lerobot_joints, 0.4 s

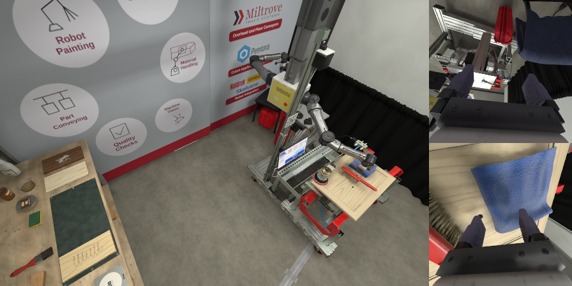R joints 112 132 -96 56 91 -84 -162, -50 -861 31, 35 -3 -93, 93 -7 35, 66. L joints 88 75 -77 118 109 -86 -45, 419 327 189, 0 -34 -94, 100 0 0, 94. Torso joints 333. Base. Camera -1594 -784 1428, 43 49 -76, 76 -65 1
{"right_j1.pos": 112.5, "right_j2.pos": 131.8, "right_j3.pos": -96.0, "right_j4.pos": 56.4, "right_j5.pos": 91.3, "right_j6.pos": -84.0, "right_j7.pos": -161.6, "right_grip.pos": 70, "left_j1.pos": 88.5, "left_j2.pos": 74.5, "left_j3.pos": -77.2, "left_j4.pos": 118.4, "left_j5.pos": 109.4, "left_j6.pos": -85.9, "left_j7.pos": -45.1, "left_grip.pos": 100, "t1.pos": 332.7, "forward.pos": 0.0, "left.pos": 0.0, "turn_left.pos": 0.0}

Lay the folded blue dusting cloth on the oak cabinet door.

{"right_j1.pos": 102.7, "right_j2.pos": 128.7, "right_j3.pos": -95.1, "right_j4.pos": 60.8, "right_j5.pos": 86.0, "right_j6.pos": -87.8, "right_j7.pos": -153.6, "right_grip.pos": 70, "left_j1.pos": 88.5, "left_j2.pos": 74.5, "left_j3.pos": -77.2, "left_j4.pos": 118.4, "left_j5.pos": 109.4, "left_j6.pos": -86.0, "left_j7.pos": -45.1, "left_grip.pos": 100, "t1.pos": 332.7, "forward.pos": 0.0, "left.pos": 0.0, "turn_left.pos": 0.0}
